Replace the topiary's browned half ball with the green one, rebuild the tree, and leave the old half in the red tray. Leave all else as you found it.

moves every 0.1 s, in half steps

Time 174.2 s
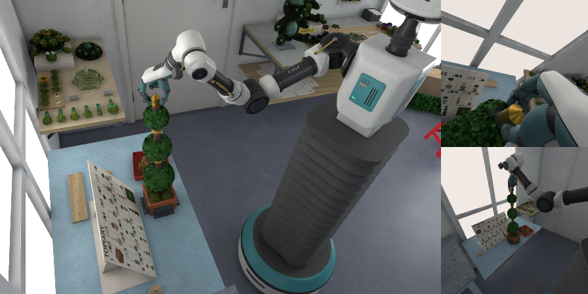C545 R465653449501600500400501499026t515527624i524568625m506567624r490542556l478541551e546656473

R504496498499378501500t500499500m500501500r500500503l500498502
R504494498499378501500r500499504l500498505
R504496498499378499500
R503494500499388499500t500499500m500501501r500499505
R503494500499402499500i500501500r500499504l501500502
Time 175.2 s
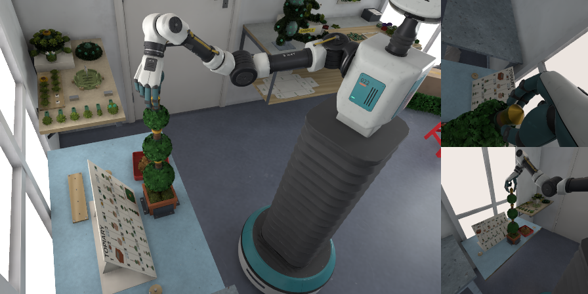C545 R465653449500600500489500401028t515525624i524569625m506569625r490540566l479539559e535639487

Rl500500501
Rt500504500i500495500m500495500
R504498501500502500500
R504498501500506500500t500504500i500495500m500495500
R504496501500512500500t500499500i500499500m500499500
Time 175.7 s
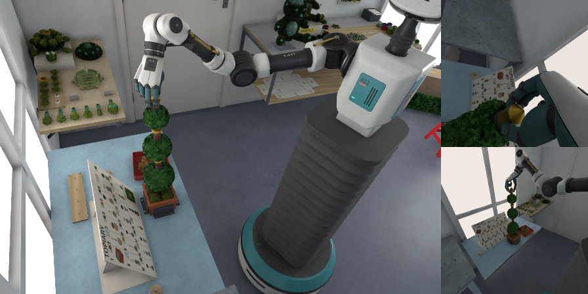C545 R465653449500600500486500401021t515528624i524564626m506564626r490540566l478539560e535639487

R506496500500528500500t501511497i499494498m500495498r500500499l501500499
R506496500500552500500t503524492i498489496m500489495r500500497l501500497
R503498500500578500500t504532487i497485495m499485493
R503496500501602501500r500500497l501500497
R504496498500616500500t504529488i498485495m499485493r500500497l501500498
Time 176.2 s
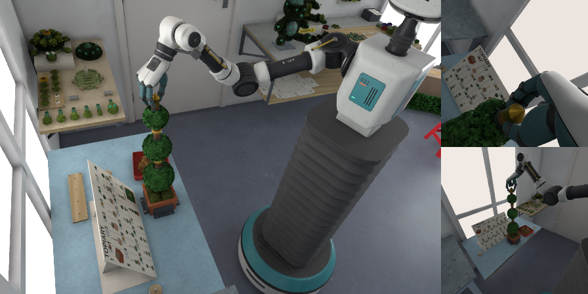C545 R465653449500600500433500426017t515531623i523563625m505563625r491540562l479539556e539651489

R506496497500622500500t504527490m500486494l500500498
R504496498500622500500t503525490i498486495m500487494r500500497l500500498
R504496498503622500500t503522492i497488496m500489495l500500498
R503496500503622500500t503519494i498490497m500491496r499500497l500501498
R503496500503624500500t503517495i498491498m500491497r499501498l500501498
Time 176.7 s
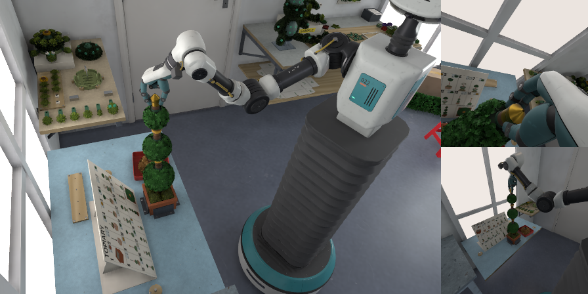C545 R465653449500600499402500521017t515530624i524563625m506562625r490540558l479540553e546656471

R503496500503616500500t502516495i499492497m500492497
R504496498503602500500t502515495m500493497r500501499l500501499
R506496500501592499500t502514496i499493498r500501499l500501499
R506496500500568500500t502516495
R504494501501534501500t503520493i498491497m500491496r500502499l500501499
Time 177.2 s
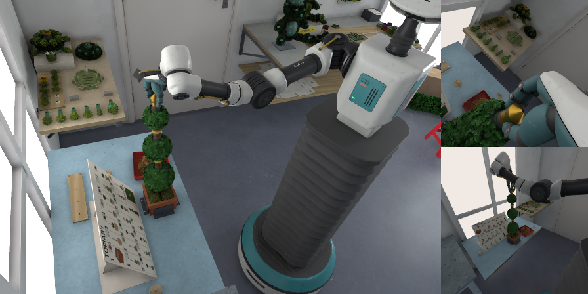C545 R465653449500600500444500583018t515530624i524563625m506563625r490541557l478541551e547639459

Ri498490497
Rt503521494i498489497m499490496
hold
hold
Rt503518494i498491497m500491497
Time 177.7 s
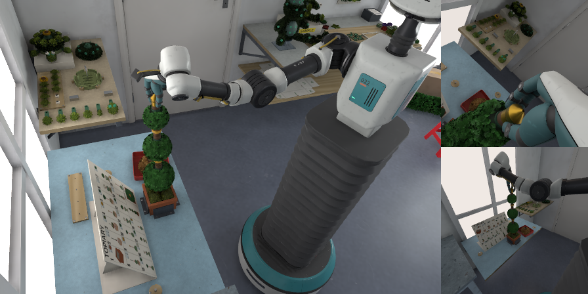C545 R465653449500600500445500583017t515530624i524563626m505562625r490543556l478542551e547638458

R503496500500492500500t501509498i499495499m500496499
R503496500500482500500t500499500i501500500m500500499
R504496501500456500500t500498500i500502500m500502500
R504498501499430499500t500496500i500504500m500505500
R504498501500406500500i500505500
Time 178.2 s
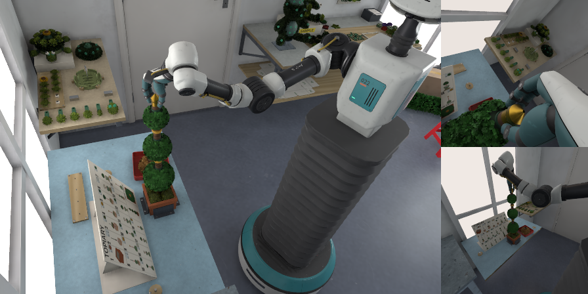C545 R465653449500600500424500565023t515527624i524565626m505565625r490543556l478542551e547646461

R504496501500390500500
R504496501500380500500i500502500r500500501l500500501
R503494500499378501500m500501500r500500503l500498504
R503496500499378501500m501501500r500499503l500499503
R504496498500378500500r500498506l501498505
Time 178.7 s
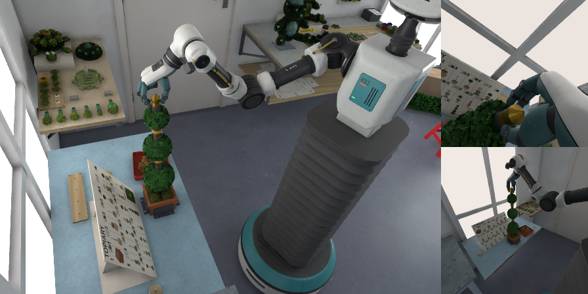C545 R465654449500600500404500471028t515525625i524569626m506568625r490542559l478541554e544657479

R506496500499380499500r500499504l500500503
R504494498499380499500i499500500r500500504l500500503
R503494500499392499500r500500502l500500502
R503494500497404500500r500500502
R504496501497422500500r500500502
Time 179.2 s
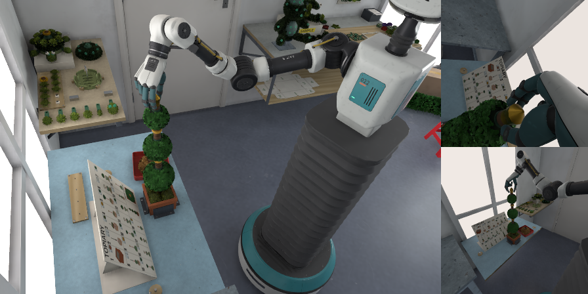C545 R465653449500600500475500403029t515525625i523569626m506569625r490541564l478540558e537645489

R506496500497452500500l501500501
Rr500499501
hold
R504496501l500499501
Rt500503500i500496500m500497500
Rt500506500i500494500m500495500
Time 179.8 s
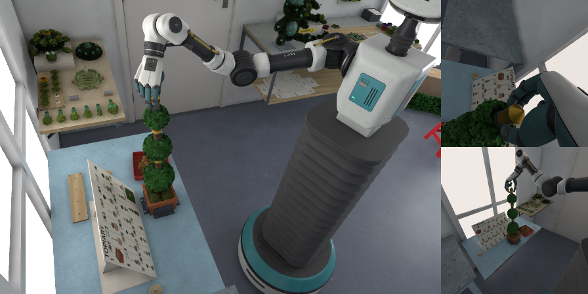C545 R465653449500600500489500401027t515526625i523568626m506568625r490540566l479539560e535639487

R504496498500502500500i500494500m500495500
R506496500500508500500t500505499i500496499m500497499
R506496500500516500500t502518494i499491497m499493497r500500498l501501498
R504496501500536500500t503528489i498487495m499488494r500500497
R503496500500560500500t503525490m499489495r500500497l501500497
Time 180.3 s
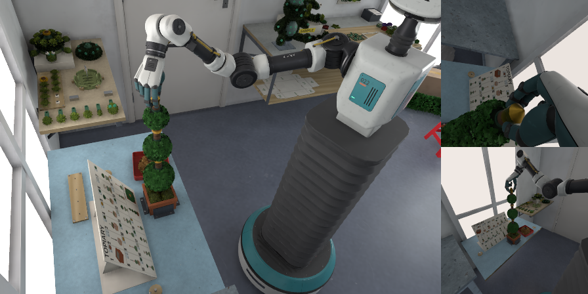C545 R465654449500600500477500403018t514531624i524564625m506564625r490540564l479540558e536643489

R506496500501586501500t504524491i498486495m500488495r500500497l500500497
R504496498501606501500r500500497
R504496498500618500500i498487496m500489496r500500497l500500498
R504496498500620500500t504522492i498488496m500490496r500500497l501501498
R504496498500622500500t504520493i498489496l501501498
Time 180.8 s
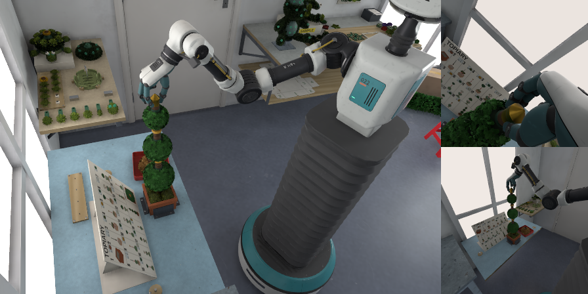C545 R465654449500600500410500455017t514531624i524563625m506563625r491540560l479540554e543657483

R504496498501624499500t504519494i498490497m499491497r500501498l500501498
R503496500501624499500t504518494m499492497r499501498l500500498
R503496500503622500500l500500498
R503496500503612500500r500501499l500501499
R503494500503600500500t504517495l500501499
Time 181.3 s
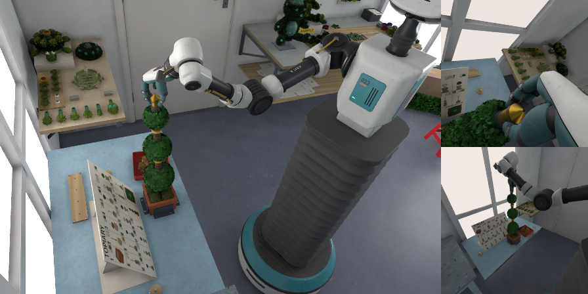C545 R465654449500600499416501554017t514531624i524563625m506563625r490541557l479541552e548650463

R504494501503586500500r500501499
R504494501503558500500t504518494r499501499
R504494501500526500500
hold
hold
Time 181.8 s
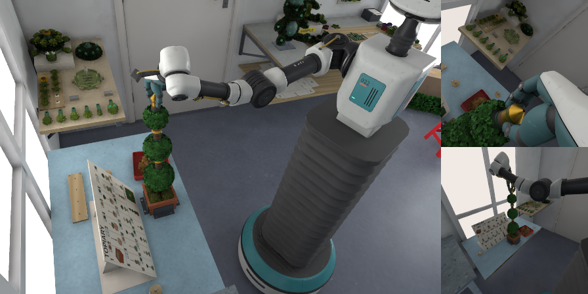C545 R465654449500600500445500583018t514530624i524563625m506563625r490542556l478542551e547638458

hold
hold
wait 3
R503494500500492500500t502510497i499495498m500496498
R503494500500482500500t500501500i500499500m500499500
R504494501500458500500t500498500i500502500m500502500
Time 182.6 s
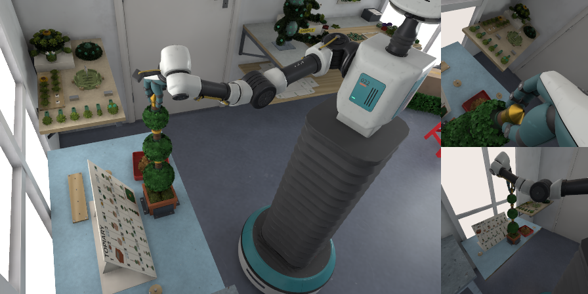C545 R465654449500600500442500581019t515529624i524563625m506563625r490542556l478542551e547640459

R504494501500430500500t500497500i500504500m500504500
R504496501500404500500t500497500i500504500m500504500
R504496501500390500500
R504496501500380500500t500499500
R503496500499378501500i500501500m500501500r500500503l500498504
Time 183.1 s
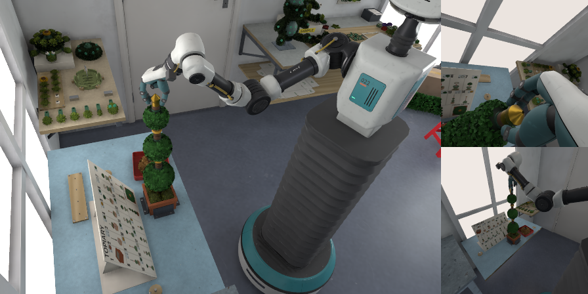C545 R465653449501600500401501513027t514525624i524568625m506568625r490542556l478542551e546655471

R504496498499378501500r500499504l500499503
R504496498500378500500r500498507l501498506
R506496500500378500500l501499504
R504496498499380499500r500499504l501499504
R503496500497394497500
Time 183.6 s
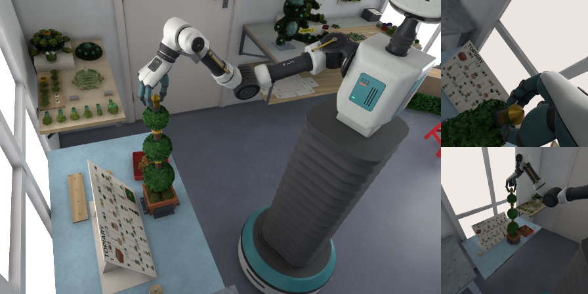C545 R465653449500600501438501421028t515525624i524569625m506568625r490540564l479539558e539652489

R503494500497406497500r500500502l500500502
R504496501497422500500
R506494500499450501500
R506496500
R506496500500496500500
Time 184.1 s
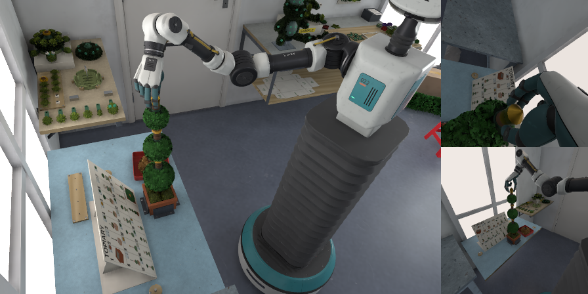C545 R465653449500600500488500401028t515525624i524569625m506568625r490540566l478539560e535638487

hold
Rt500501500i500499500m501499500
R504496501500502500500t500505500i500495500m501496500
Rm500496500
R504498498500506500500t500505500i500495500m500495500
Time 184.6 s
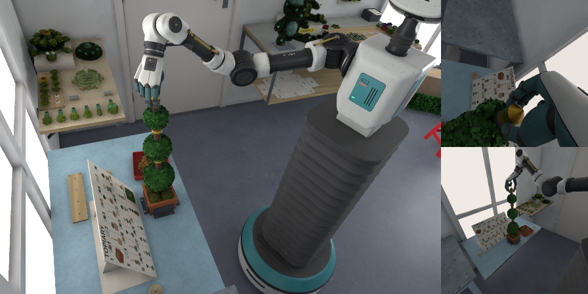C545 R465653449500600500488500401022t515528624i524565626m507565625r490540566l478539560e535639487

R504498498500514500500t501508498i499496499m500497499l501500499
R506498500500534500500t503521493i498490497m499492496r500501498l501500497
R504496501500558500500t504531488i497486495m499487494r500500497
R504496501500584500500t504526489i498487495m499489495r500500497l501500497
R504496498500604500500t504526490i498485495m500488495r500500497l501500497
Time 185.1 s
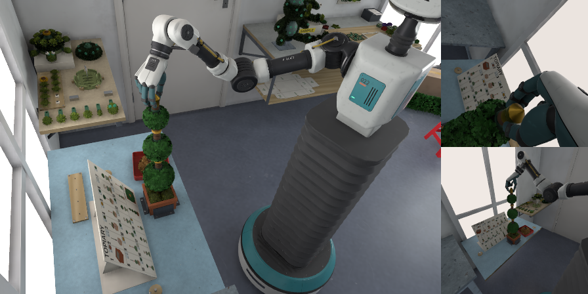C545 R465653449500600500460500408017t514531624i523564625m506563624r490540563l479539557e538649490

R506496497500616500500t503524491r500500497
R503496497500622500500i498486495r500500497l500500498
R504496498501622501500t503523492i498488496m499490496r500501497l500500498
R504496498503622500500t503520493i498489497m499491497l500501498
R503496500501622499500t503519494i498490497m500492497r500501498
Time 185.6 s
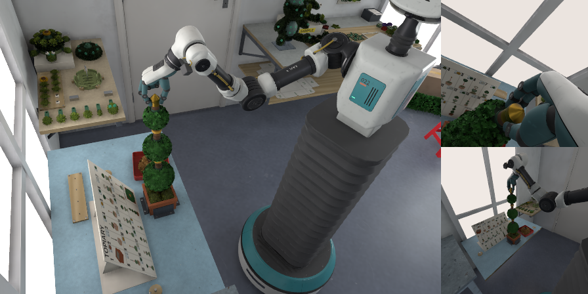C545 R465653449500600499400500493017t514531624i524563625m506563624r490541559l479539553e545657475

R503496500501624499500t503517494i498491497r500501498l500501499
R503496500503616500500t503516495m500493497l500501499
R503496500503600500500i498492498m500493498r500501499l500501499
R503496500503588500500t504518494i498491497l500501499
R504494501503562500500t504519494m500492497r499501499
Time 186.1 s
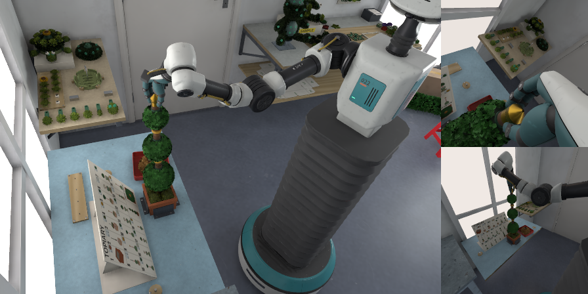C545 R465653449500600500434500576018t514530624i524563625m507563625r490542557l478541551e547642459

Rm499492497
R504496501500508500500
Rt503518494
hold
R503494500500498500500t502514496i499493498m500495498
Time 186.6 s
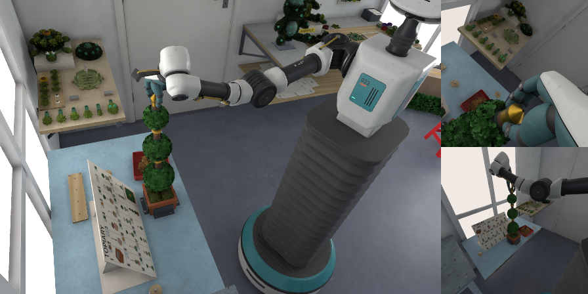C545 R465653449500600500445500584018t514530624i524563625m506563625r489542556l478542551e547638458

R503494500500492500500t501505499i500498499m500498499
R503496500500480500500t500499500i500501500m500501500
R503496500500456500500t500497500i500503500m500503500
R504496501500430500500t500496500i500504500m500504500
R504496501500406500500m500503500
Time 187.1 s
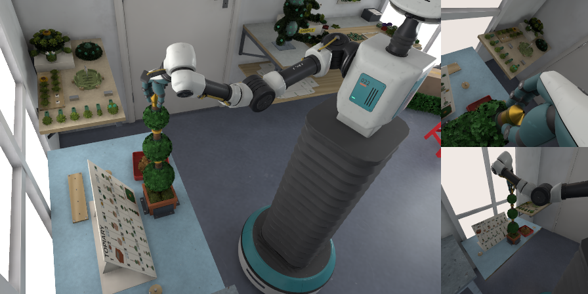C545 R465653449500600500424500565024t515527624i524566625m506566625r489542556l478542551e547646461

R504496501500390500500
R504496501500380500500m500501500r500500501l500500501
R506496500500378500500m500501500r500500503l500499504
R504496498500376500500r500499503l500499503
R504496498499376499500r500498506l501498505
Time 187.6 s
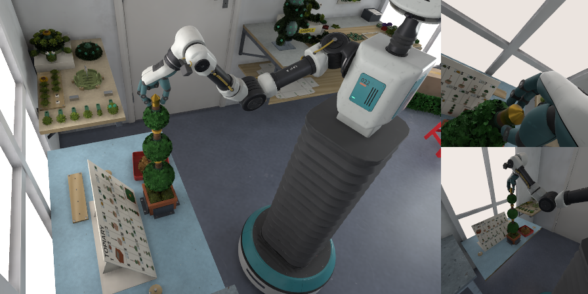C545 R465653449500600501404500472028t515525624i524568625m506568625r490542559l478541554e544657479

R503496500499378499500l501500503
R503496500497382500500i500501500r500500504l500500503
R504494498497394500500r500500502l500500502
R506494500499408499500r500500502
R504494498499422499500
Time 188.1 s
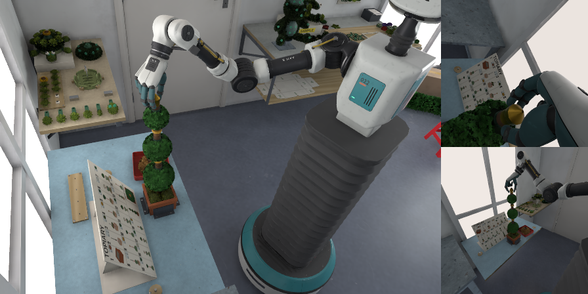C545 R465653449500600501467501405028t514525624i524569625m506568625r490540565l478540558e537645489

R504496498499450499500r500500501l501500501
hold
Rm501501500r500500501
Rl500499501
hold
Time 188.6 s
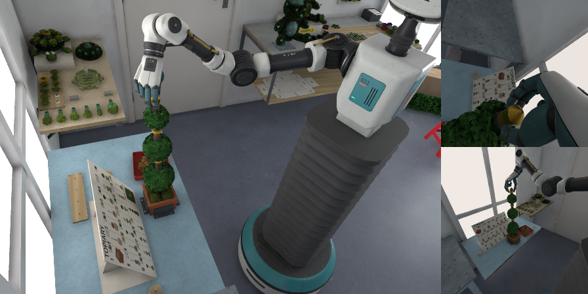C545 R465653449500600500489500401029t514525624i524569625m506569625r490540566l479539559e535638487

R504496501
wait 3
R506498500t501505500i500496500m500496500
R504498501500502500500
R504498501500510500500t500505500i500496500m500495500
R504496501499520501500t500501500i499500500m499500500
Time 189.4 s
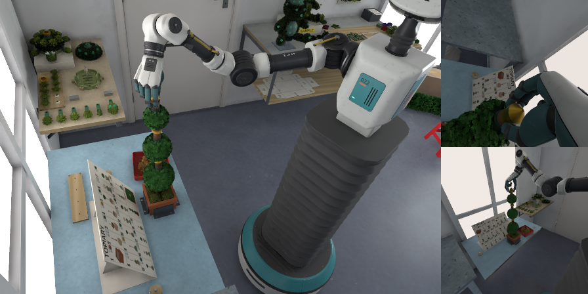C545 R465654449501600500486500401022t515529625i524566625m507565625r490540566l478539560e536639487

R506496500499542501500t501513496i499495498m499495498r500500498l501501498
R506496500500568500500t503526490i498488496m499489495r500500497
R506496500500594500500t504528489i498486496m500488495l501500497
R504496498500610500500t504522492i498488497m500490496r500500497l501500497
R504496496500618500500t505525490i498486496m500488495r500500497
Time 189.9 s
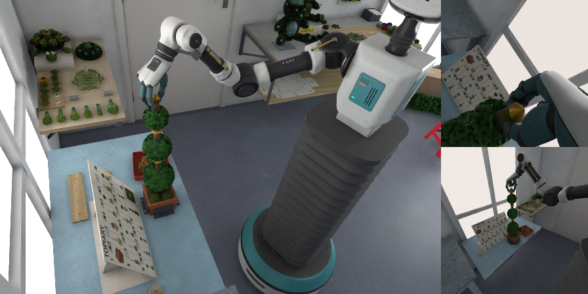C545 R465654450500600500431500428017t514532623i524564625m506564624r490540563l479539557e540654489

R503496497500622500500t505528488i498485495m499487494r500500497l501500498
R504496498500624500500r500500497l500500498
R503496500503624500500t505526489i497487495m499489495l500500498
R503496500503622500500t505524490i497488496r500501497l500500498
R501496499503620500500t505523491i497489496m500491496l500501498
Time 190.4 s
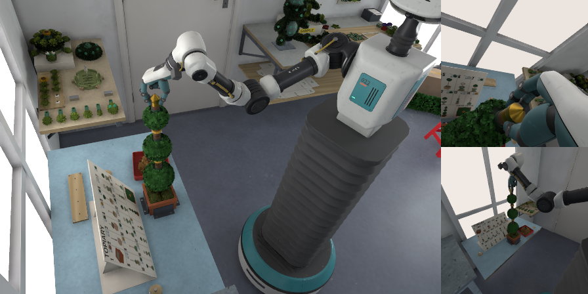C545 R466654449500600499403500523017t514532623i524564625m505563624r490540559l479540553e547655469

R503496500503608500500t505522491i498489496r500501498
R503494500501596499500r500501498l500501499
R503494503501580499500t505524491i498488496r500501499l500501499
R503494503503548500500t505526490i498487496m500490496r500501499
hold
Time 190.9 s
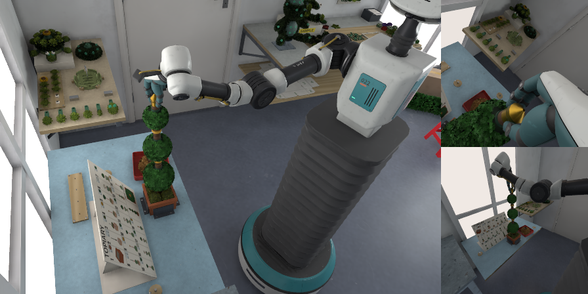C545 R465654449500600500444500583017t514532623i523564625m505563624r490542556l478541551e547639458

hold
hold
R504494501499492499500t503517494i499491497m500493497r500501500
R504494501499480499500t501504499i500498499m500498499r500501500
R503496503500456500500t500499500i500502500m500502500r500499500
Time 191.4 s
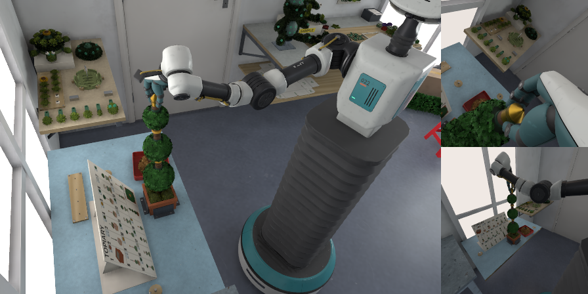C545 R466654449500600500438500578019t515530624i524565625m505563624r490543556l478541551e547640459

R503496500500430500500t499497500i500504500m500504500r500499500
R504496501500404500500
R504496501500388500500i500501500
R504496501500380500500i500499500m500499500
R503496500500378500500m500499500
